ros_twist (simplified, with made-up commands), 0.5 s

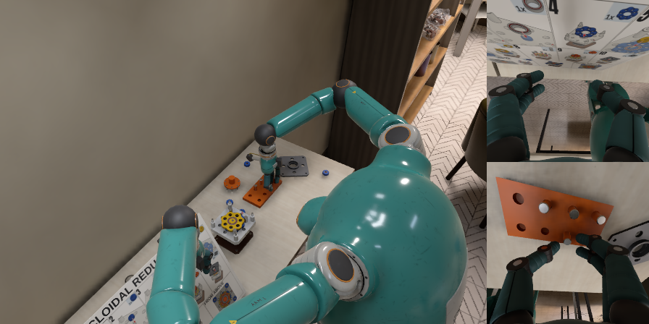R 419 -212 40, -9 -8 -99, 26 -96 6, 24, tips 0 -21 145, 12 20 147, -12 20 146. L 313 322 218, -1 0 -100, 0 -100 0, 73, tips 0 46 146, 12 -44 147, -12 -45 147. Base. Camera -83 642 1082, 43 -59 -69, -82 -58 -2

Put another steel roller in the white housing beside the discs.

right_twist: {linear: {x: -0.001, y: 0.000, z: -0.001}, angular: {x: 0.00, y: 0.00, z: 0.00}}
right_gripper: {position: 0.014}
right_thumb: {thumb_x: 0.000, thumb_y: 0.010, thumb_z: 0.000}
right_index: {index_x: 0.000, index_y: -0.010, index_z: 0.000}
right_middle: {middle_x: 0.000, middle_y: -0.008, middle_z: 0.000}
left_twist: {linear: {x: 0.000, y: 0.000, z: 0.000}, angular: {x: 0.00, y: 0.00, z: 0.00}}
left_gripper: {position: 0.073}
left_thumb: {thumb_x: 0.000, thumb_y: 0.000, thumb_z: 0.000}
left_index: {index_x: 0.000, index_y: 0.000, index_z: 0.000}
left_middle: {middle_x: 0.000, middle_y: 0.000, middle_z: 0.000}
cmd_vel: {linear: {x: 0.000, y: 0.000}, angular: {z: 0.000}}
